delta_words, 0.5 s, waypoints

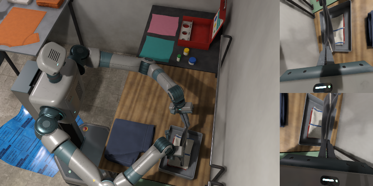R 199 1432 495, 44 89 11, 89 -41 -22, 4. L 253 1414 687, 33 90 -30, -89 40 22, 3. Base. Camera 2436, -2 84 54, 100 2 0

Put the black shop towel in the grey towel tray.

R right 46 down 75 near 18 cw 4 tipright 1 close 1 L right 76 down 61 near 28 cw 3 tipright 1 close 3 B500500500
